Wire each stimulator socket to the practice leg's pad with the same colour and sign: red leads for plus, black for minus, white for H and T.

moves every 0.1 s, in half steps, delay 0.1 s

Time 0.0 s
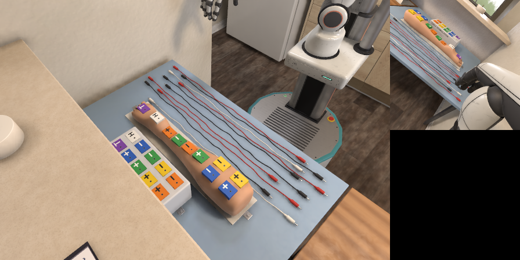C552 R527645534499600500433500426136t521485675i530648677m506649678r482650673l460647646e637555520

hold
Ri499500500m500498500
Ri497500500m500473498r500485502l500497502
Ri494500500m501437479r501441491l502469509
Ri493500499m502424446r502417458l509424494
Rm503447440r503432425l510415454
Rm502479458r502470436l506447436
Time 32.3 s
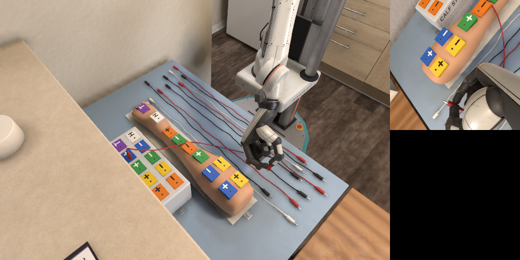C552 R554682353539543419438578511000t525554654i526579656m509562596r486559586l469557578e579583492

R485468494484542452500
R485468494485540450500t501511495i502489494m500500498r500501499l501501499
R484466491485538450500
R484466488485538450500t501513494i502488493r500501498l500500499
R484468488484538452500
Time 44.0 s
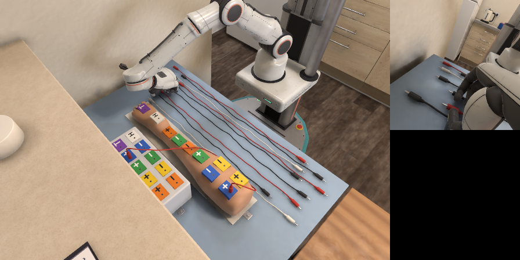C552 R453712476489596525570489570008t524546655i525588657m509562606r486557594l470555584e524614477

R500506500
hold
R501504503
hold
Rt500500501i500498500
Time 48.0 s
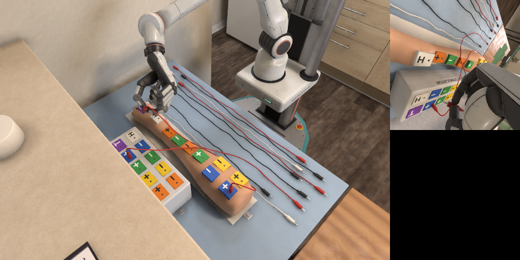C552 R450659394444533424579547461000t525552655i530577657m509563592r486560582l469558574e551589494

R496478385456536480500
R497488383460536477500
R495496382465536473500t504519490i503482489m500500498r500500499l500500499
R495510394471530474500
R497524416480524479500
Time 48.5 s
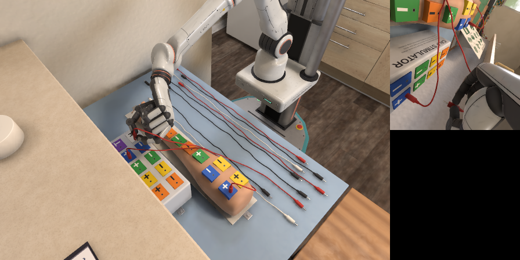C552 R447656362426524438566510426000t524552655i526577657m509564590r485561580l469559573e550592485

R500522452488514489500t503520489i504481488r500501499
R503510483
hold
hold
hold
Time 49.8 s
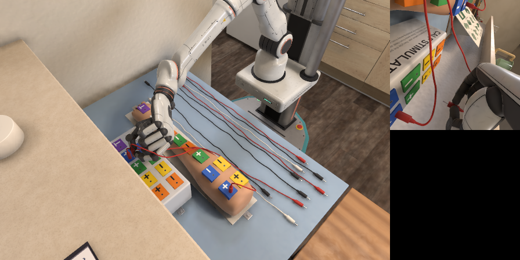C552 R447660354422526442560501420000t524552655i526577657m509563589r486561580l468559573e547596478

R499578502
R499582502
R501554503
R503532504
R502518501t503516492i503484491m500501499r500500499l501500499
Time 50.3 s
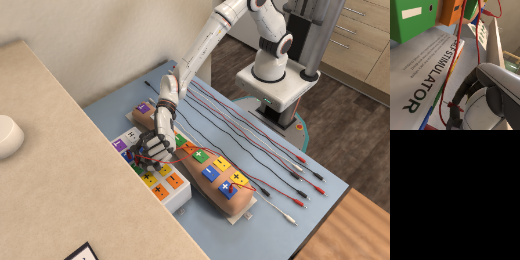C552 R447675354422525442560501420000t523552655i526577657m509563589r486561580l468559573e543600474

R500510500t503514494i503487493
R499508502t502510496i500490495
Rt502512494i498489493
Rt503514493i501486492
Rt504516492i503484491m500500501
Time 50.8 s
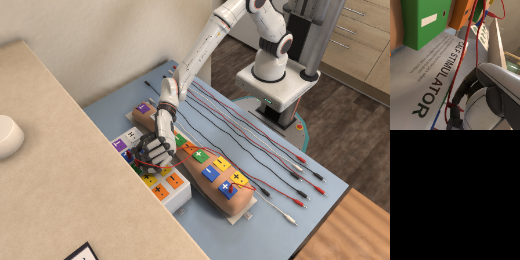C552 R447678354422525442560501420000t522552655i527577658m509564588r486561579l469559572e542601473

R501504503t504518491i502483489
Rt504520490i502481488
Rt505521489i503480487
hold
R502496501
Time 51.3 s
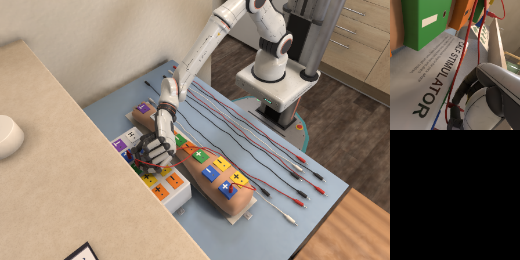C552 R447678354423526442560501420000t521552655i526577658m509564589r486561579l469559572e542601473

R502488501
Rt505520490i504481488
R501492503t503516493i503485491m500500499
R499496502t503511495i502489494m500500498r499501499l500501499
Rt503510495m500500499l500501500
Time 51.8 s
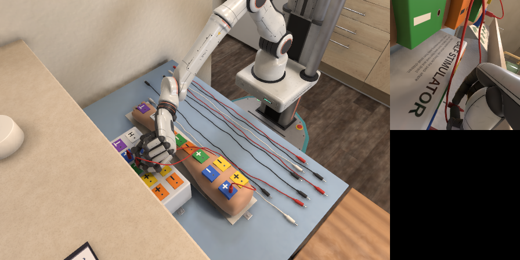C552 R447677354423526442560501420000t523553655i526577658m509564588r486561579l469559572e542601474

hold
Rm500500501r500500501l501499501
hold
hold
hold
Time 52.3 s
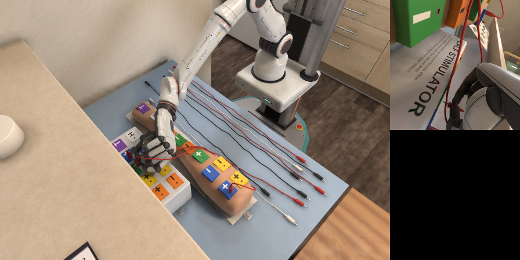C552 R447677353423526442560501420000t523552655i526577658m509564588r486561579l468559572e542601474

hold
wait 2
R501500503497500498500
R501500503493500496500
R501504503
R502504501498500499500
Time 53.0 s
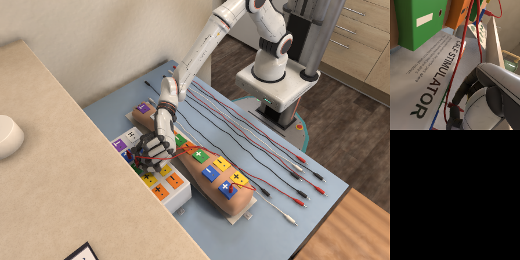C552 R447677354423525442560497420000t523552655i526577658m509564588r486561579l469559572e542601474

R502506501
R502506501
hold
Rt503513494i503487493
Rt503512494i503488493
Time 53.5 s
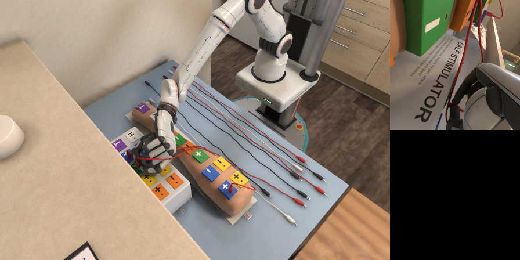C552 R447678354423525442560497420000t523552655i526577658m509564588r486561579l469559572e541602473

Rt503513494i502487493
Rt503515493i502486491
Rt503518491i502483489
R499502502t504519490i503481488
R499508506t504520489i500479487
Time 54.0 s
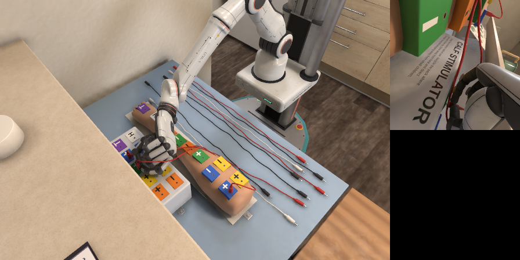C552 R447678353423525441560497420000t523553655i531577658m509564588r486561579l469559572e541602473

R500506504
hold
Rt505521489
hold
hold
hold
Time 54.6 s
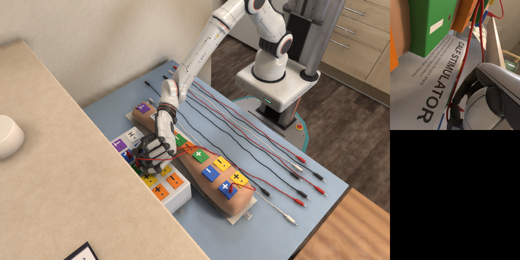C552 R447679354423525442560497420000t522553655i526577658m509564588r486561579l469559572e541602473

hold
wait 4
R501504503
R501510503
R499514502
R500510500
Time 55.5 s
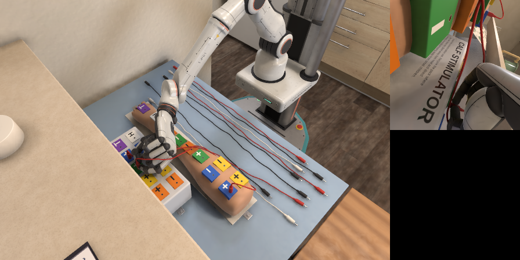C552 R447680354423525442560497420000t522553655i526577658m509564588r486561579l469559572e541602473

hold
hold
hold
hold
R501496503
R501488503
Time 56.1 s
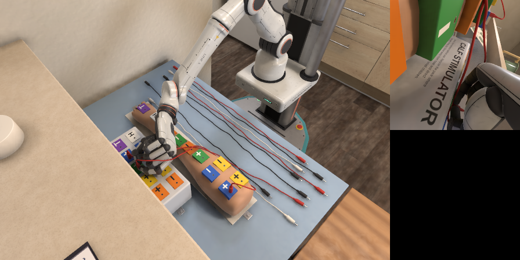C552 R447680353423525442560497420000t522553655i526577658m509564588r486561579l469559572e541602472

R499480502
R500472500t504517491i504482489r500500499
R502448501
R501430503i504483490
R501420503t503514493i503486492
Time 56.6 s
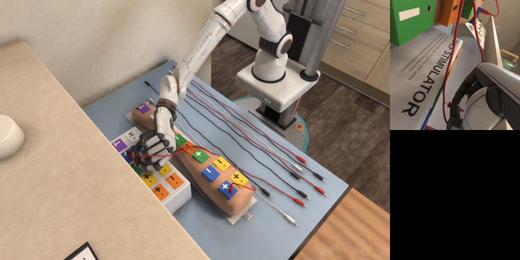C552 R447672353423525442560497420000t523553655i526577658m509564588r486561579l469559572e543600474

R501428503t503511495i503489494
R502456501
R502482501
Rt503513493i501487492
R501498503t502511494i500488493
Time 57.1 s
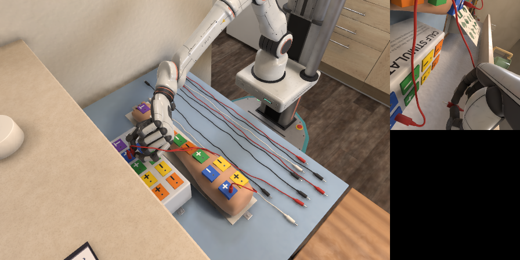C552 R447660353423526442560497420000t523553656i528577658m509564588r486561579l469559572e547596478

hold
Rt502511495
Ri502489494
hold
hold
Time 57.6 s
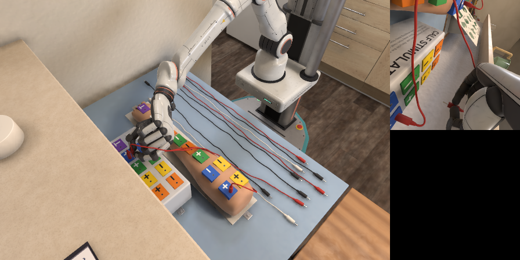C552 R447660354423525442560497420000t523552656i526577658m509564588r486561579l469559572e547596478

hold
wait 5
R505538496504500497500
R508578491508500498500
R505582491t503512494i503488493
R503552499t502511495i502489494
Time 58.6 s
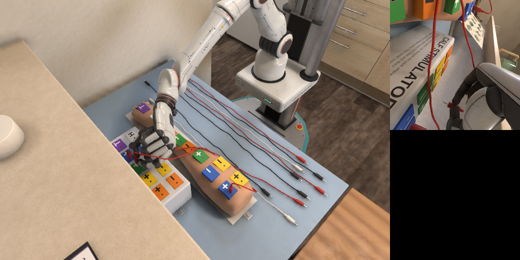C552 R448671352423529443560499420000t523552656i526577658m509564588r486561579l469559572e545598475

R503526504t502513494i502487493
R500516504t502511495i501489494
R492506514
R484500528
R482496536
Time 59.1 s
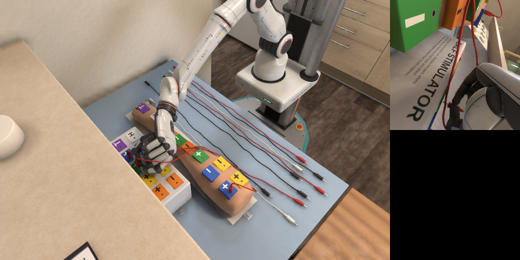C552 R447677354423528443560500420000t523552656i526577658m509564588r486561579l469559572e542601473

R483498530
R494498510
R507498488
R515498477
R516498479
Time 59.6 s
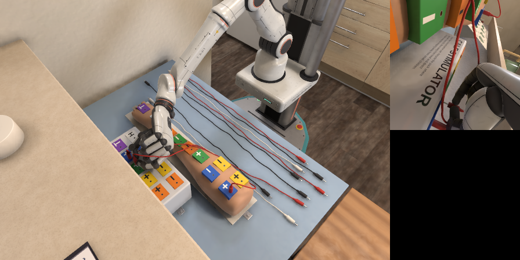C552 R445677356423528442560499420000t523552656i526577658m509564588r486561579l469559572e542600475

R510498490
hold
hold
hold
R501500503498500499500
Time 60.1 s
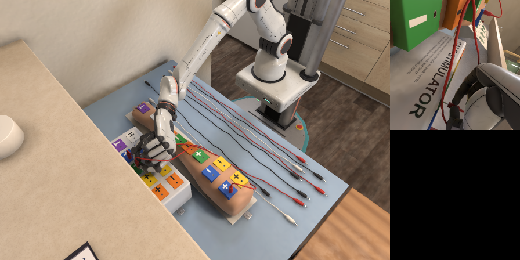C552 R447677354423528443560499420000t523552656i526577658m509564588r486561579l469559572e542601474

R501504503
R501506503
hold
hold
R500500500
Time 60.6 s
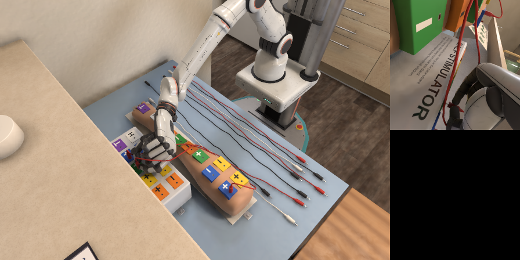C552 R447678354423528442560499420000t523552656i526577658m509564588r486561579l469559572e542601473

hold
Rt503512494i503488493
R501500503t503515492i503485491
R501504503t503517491i503483490
R501508503t503519490i503482488
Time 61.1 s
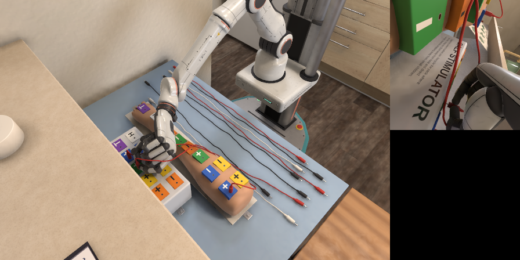C552 R447678354423528442560499420000t523552656i526577658m509564588r486561579l469559572e542601473

R501512503t504521489i504480487
R498516503i502479486
R498514503
Rt505521489
hold
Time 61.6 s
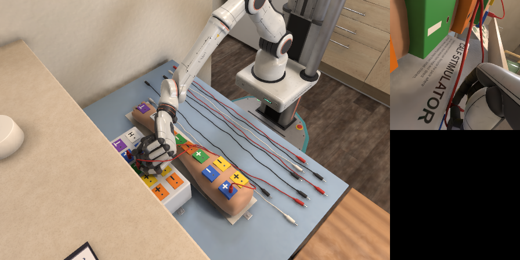C552 R447680354423528442560499420000t522553655i526577658m509564588r486561579l469559572e541602473

hold
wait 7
R501500503t505524487i505477485
R501496503i505476484r500500501
Rt505518490i504483488m500498504r500499502l501499502
Rt503505496i501497495m499499508r500497509l501497508
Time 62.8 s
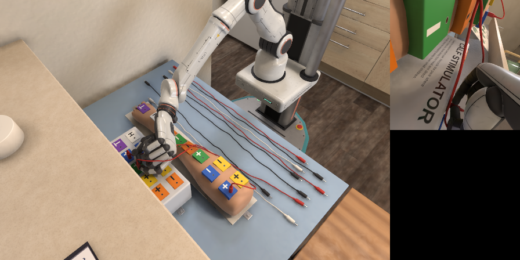C552 R447680354423529442560499420000t522553655i526577658m509564588r486561579l469559572e541602473

Rt502496499i499507498m499498513r500499509l501498508
R501496503t502494500i499508499m500499508r500498506l501498509
Ri499508500m500500503r500500503l501499506
Rt501496500i499503500m500500503r500500503
Rt501497500m500500503r500500503
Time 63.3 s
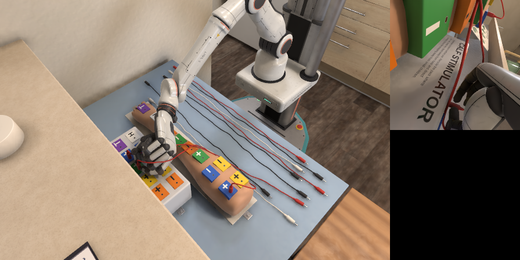C552 R447680354423528442560499420004t524548655i525585656m509562600r486558589l470555583e541602473

R499496502499500502500t501498500i500499500m500500503r500500503
R493492501498500503500m500500503r500499502
R490488501498500503500r500499502
R493490501t500501500
Rt499501500
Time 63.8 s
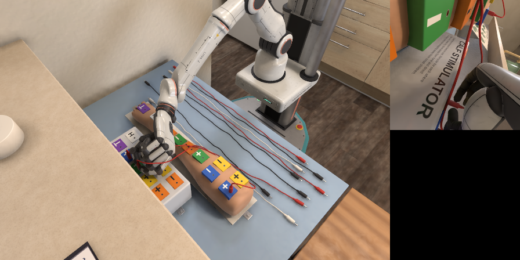C552 R446679354423527442560499420007t526546654i525586656m509561605r486558593l470555585e541602473

Rt498502500i500497500
R499498502t498504500i500495500
Rt499504500i501495500
Rt499503501i500501500
Rt500503501
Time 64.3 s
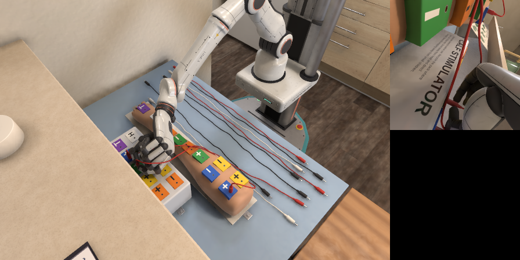C552 R445678353423526442560499420000t525550654i525583657m509561605r486557594l470555585e541602473

Rt500503500
Rt500504500
Rt500504500
Rt500503498i500495498l500500499
Rt501512493i502486493m500500496r500500496l500501497
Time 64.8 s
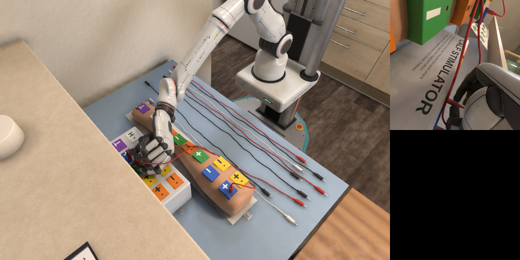C552 R445678354423526442560499420000t524555655i525586657m509561605r486557594l470555585e541602473

Rt503520488i504478488m500499495l501501496
Rt503522487i504478487m500500495r500500496l501501496
Ri502478487m500500495r500500496l501501496
R500502504502500501500m500500495r500500496
Rm500500496r500501496l501501497
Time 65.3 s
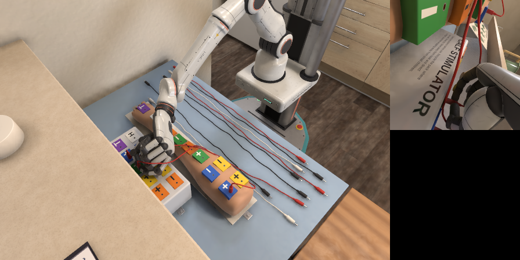C552 R445678353423526442560499420000t526557653i530583656m509561599r486557588l470557580e541602473

Rm500500496r500501496l500501497
Rm500500496r500501496l500501497
Rm500500496r499501496l500501497
R500500504
R500504504m500502498r499502498l500501498
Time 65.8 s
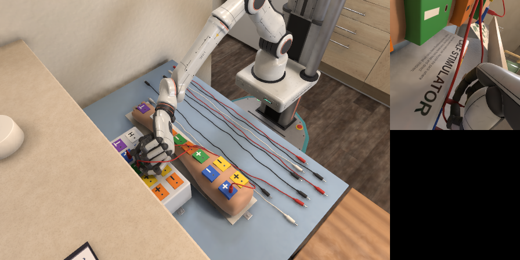C552 R445678353423526442560500420000t525557653i528583656m509561592r486558582l470558575e541602473

R500508504
R500512504
R498516503m500501499r500502499
R498520503
R499524506
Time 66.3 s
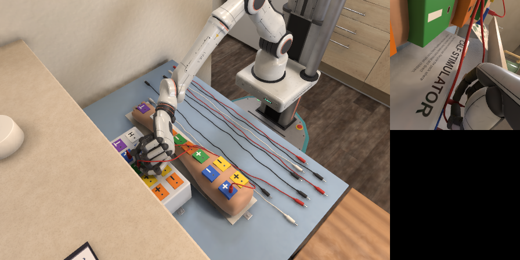C552 R446678353423526442560499420000t523558653i528583656m509563590r486560580l469560573e541602473

R499528506
R499530506
R498530503
R498528503
hold
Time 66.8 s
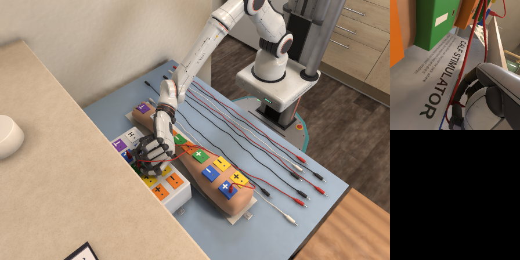C552 R446679353423526442560498420000t520558653i528583656m509564589r486561580l469560573e540603472

hold
R498528508
R499528511
hold
R495524509
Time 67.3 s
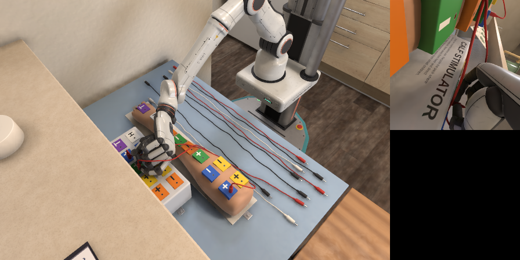C552 R446680354423526442560498420000t519558653i528583656m509564589r486561580l469560573e540603473

R493524505
R490524501
R492522498
R498516495
R502516497
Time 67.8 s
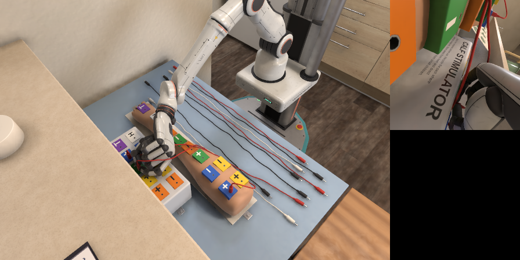C552 R446681354423526442560499420000t520558652i528582655m509564589r486561580l469560573e540603472

R504516500
R502516505
R498516508
R497516505
R497516501
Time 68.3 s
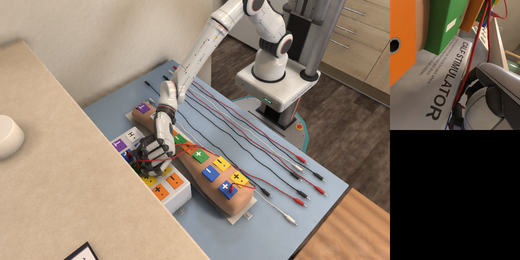C552 R446681354423526442560499420000t520558653i528582656m509564589r486561580l469560573e540603472

hold
hold
R497510501t507519490i502479489
R497504501t507518490i502480489
R497502501t506511494i501485493m500499503r500499502l501499502
R502492501t505499499i501496498m500499508r500495505l501498503
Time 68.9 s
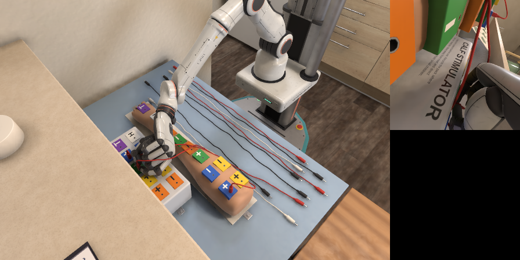C552 R446681354423527442560499420000t520557653i526582656m509564589r486561580l469560573e540603472

R525466509t504490502i499504501m500496512r500497512l501497510
R551438515500498504500t503489502i499506501m500499508r500498510
R573428513507490520500t501490501i499507501l500499506
R578444507519482536500t501496500i500503500m500500504r500500503l500500503
R578456500524474548500m500500504l500499502
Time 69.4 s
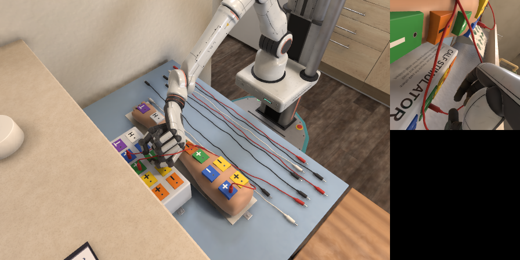C552 R457670356423521439563509423009t525545655i525588657m509561601r486557592l470556583e549595478

R576462499525468553500t500501500i500499500m499501505
R577468498524466555500m499502504
R580470497523466557500m500501502
R578476496523464557500
R578480496521464556500m500500499
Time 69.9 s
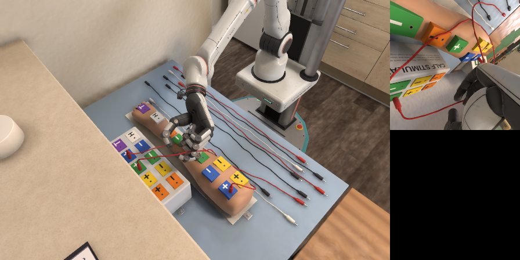C552 R479659354439500421565557450009t525545654i525588657m509562606r486557594l469555585e561588485

R576484495520464555500
R579484494518462554500
R576486495517462555500
R576490495517460555500
R576492492514460552500
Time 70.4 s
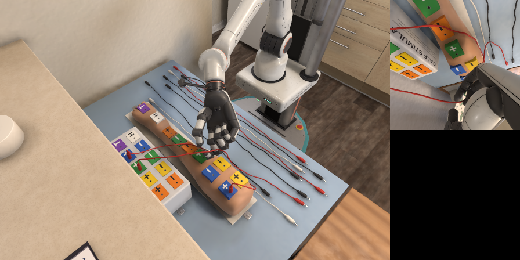C552 R501655352472492404536591482008t525545654i525588657m509562605r486557594l469555585e569585491

R576494492513460554500
R573498493512460553500
R573498493512460553500
R571502492510458552500
R572504490509456553500
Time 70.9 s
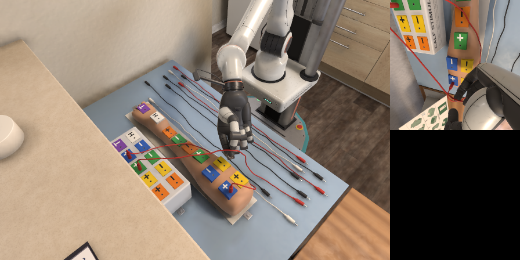C552 R524655349513500401489599499008t525545654i525588657m509562605r486557594l469555585e575583494

R569508491510456552500
R569508491508456551500
R570512489506456550500
R570514489506456550500
R568518490506454550500
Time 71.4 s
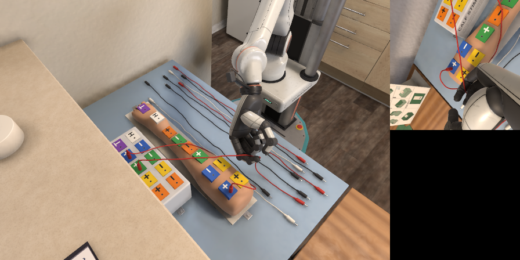C552 R545659346548523415445583492008t525545654i525588657m509562605r486557594l469555585e577583494

R566520489506452550500
R564526488505452549500
R563528490506454547500
R561532489506452547500
R560536488506450547500
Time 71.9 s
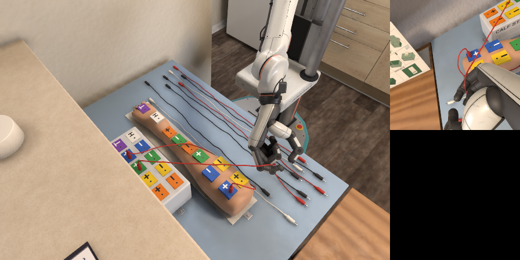C552 R564668344562554443422552465008t525545654i525588657m509562605r486557594l469555585e578584490

R556544490504450546500
R552548490504450546500
R546554492506450547500
R539558492507452545500
R533564494507452545500
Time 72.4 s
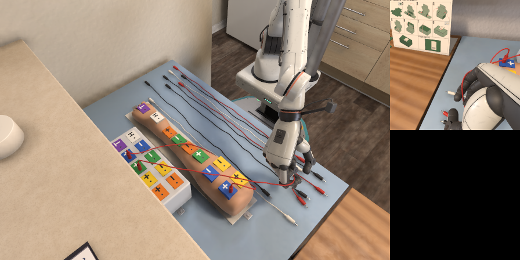C552 R577683343551583476432521430008t525545654i525588657m509562605r486557594l469555585e579586481

R526566494506452542500
R518566496506460533500
R510562499505472524500
R504536500500486512500
R501510503
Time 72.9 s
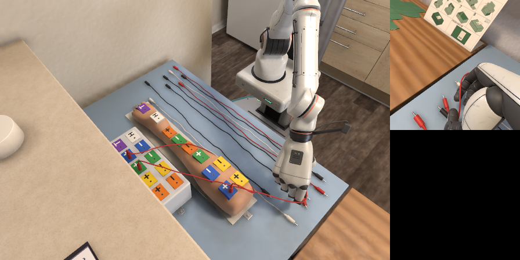C552 R581702342527596496457508410008t525545654i525588657m509562605r486557594l469555585e581591469

hold
hold
R501498503500500500500
R502494501
R507472499503506499500
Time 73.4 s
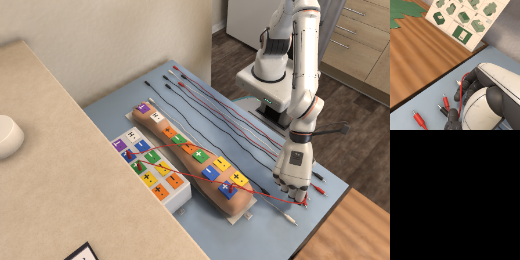C552 R582702342527596495457507410008t525545654i525588657m509562605r486557594l469555585e581591469

R513452498504514497500
R517458498506528497500
R519480499512542495500
R519498499511550497500
R516508500507556504500
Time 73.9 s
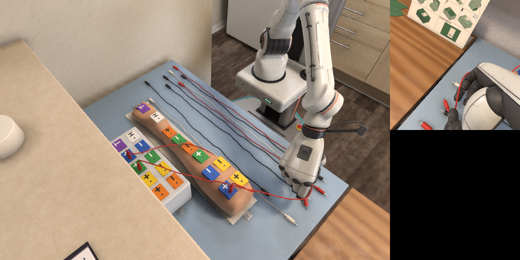C552 R586695341529596494436515424008t525545654i525588657m509562605r486557594l469555585e584591470

R513514501501558510500
R513516501495558513500
R511522501490548513500
R508530502490538513500
R505526503492524509500
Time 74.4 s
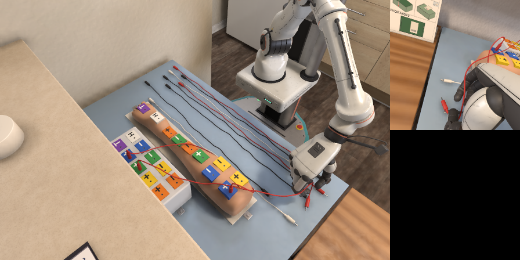C552 R588700341516597480407507463008t525545654i525588657m509562605r486557594l469555585e591594464

hold
R499500502499502502500
hold
R501500503
hold
